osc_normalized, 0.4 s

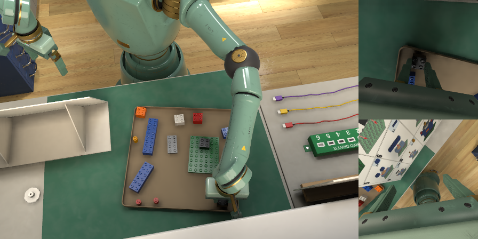R 475 -5 217, 0 0 -100, 0 -100 0, 110. L 521 630 36, 2 0 -100, 49 -87 1, 29. Base. Camera 790 671 978, -40 -27 -88, -52 86 -2

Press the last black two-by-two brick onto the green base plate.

[0.000, 0.000, 0.000, 0.000, 0.000, 0.000, -1.00, 0.004, -0.001, -0.003, 0.000, 0.000, 0.000, 1.00, 0.000, 0.000, 0.000]
